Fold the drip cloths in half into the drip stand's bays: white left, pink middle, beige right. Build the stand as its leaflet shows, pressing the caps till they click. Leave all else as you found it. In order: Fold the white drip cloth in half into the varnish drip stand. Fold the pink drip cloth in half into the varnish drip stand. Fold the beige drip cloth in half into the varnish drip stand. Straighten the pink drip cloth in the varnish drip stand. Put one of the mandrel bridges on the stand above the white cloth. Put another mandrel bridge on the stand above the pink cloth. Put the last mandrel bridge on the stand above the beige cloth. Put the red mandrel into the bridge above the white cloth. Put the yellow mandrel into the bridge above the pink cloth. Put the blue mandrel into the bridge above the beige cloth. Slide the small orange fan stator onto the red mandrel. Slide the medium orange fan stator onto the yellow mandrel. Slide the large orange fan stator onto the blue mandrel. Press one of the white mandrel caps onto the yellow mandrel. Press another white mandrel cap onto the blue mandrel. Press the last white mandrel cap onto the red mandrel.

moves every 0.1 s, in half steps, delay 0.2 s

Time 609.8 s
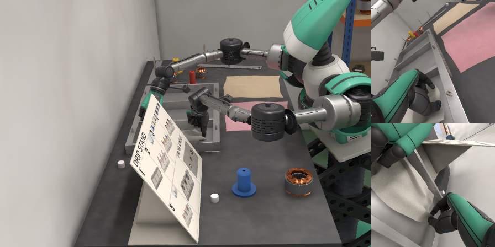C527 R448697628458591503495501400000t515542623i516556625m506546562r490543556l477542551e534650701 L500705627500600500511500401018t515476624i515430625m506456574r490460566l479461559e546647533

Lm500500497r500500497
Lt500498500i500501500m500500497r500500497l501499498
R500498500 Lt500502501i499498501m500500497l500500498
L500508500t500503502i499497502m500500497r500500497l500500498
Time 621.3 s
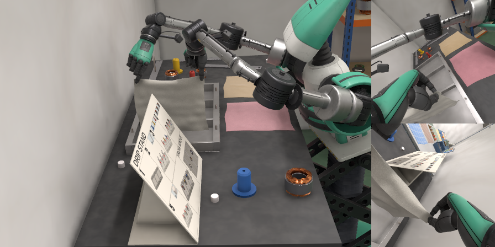C527 R445645623457590501495499400000t515541624i516556625m506545563r490542556l478541552e532629684 L501645621500600500501500400000t516460623i516445624m506455563r490457556l478458551e550624538

R504508540 L504506538
R504508540 L504506538502502501500
R504512538 L503510536
R503514534 L503514534e498496523
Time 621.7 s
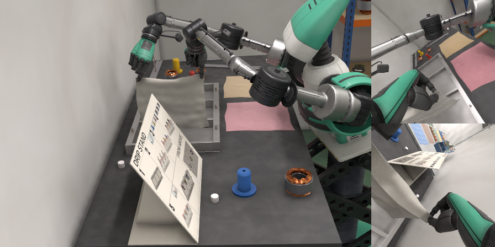C527 R445647633458591501496499400000t515541624i516556625m506545563r490542556l478541552e534631692 L502647631499600500500500400000t516460623i516445624m506455563r490457556l478458551e548624546

R503512528e510504522 L501512529500500500500e499496521
R503508520 L503508520
R502502510 L502504510
hold
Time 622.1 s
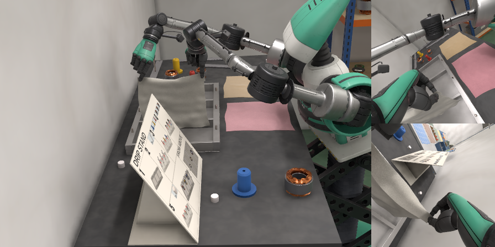C527 R445650640458591501496499400000t515541624i516556625m506545563r490542556l478541552e535633697 L502649638500600500499500400000t516460623i516445624m506455563r490457556l478458551e548624550

hold
hold
hold
hold
